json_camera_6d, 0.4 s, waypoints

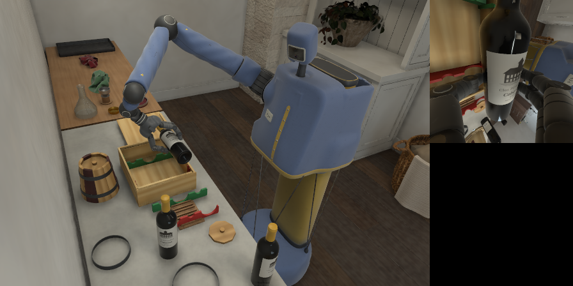R -205 -1 1499, 65 55 52, 66 -75 -3, 68, tips 0 -46 176, 15 45 178, -15 43 178. Base. Camera 1101, 5 -81 -59
{"arm": {"position": [-0.205, -0.001, 1.499], "rotation": [-0.376, -0.368, 0.851, 0.663, -0.748, -0.031], "gripper": 0.068, "thumb": [0.000, -0.046, 0.176], "index": [0.015, 0.045, 0.178], "middle": [-0.015, 0.043, 0.178]}, "base": [0.000, 0.000, 0.000]}

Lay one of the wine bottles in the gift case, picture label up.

{"arm": {"position": [-0.206, 0.020, 1.520], "rotation": [-0.324, -0.404, 0.856, 0.662, -0.743, -0.099], "gripper": 0.053, "thumb": [0.000, -0.012, 0.167], "index": [0.015, 0.018, 0.172], "middle": [-0.015, 0.018, 0.173]}, "base": [0.000, 0.000, 0.000]}
